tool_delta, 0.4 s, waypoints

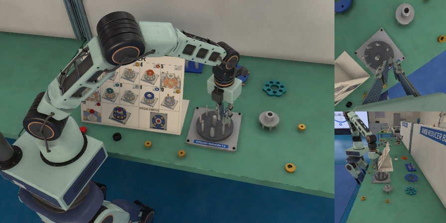R 130 893 783, 5 100 6, 78 0 -63, 15. Base. Camera 1024, -6 74 67, 100 8 0

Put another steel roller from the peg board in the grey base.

R499499517500500500485
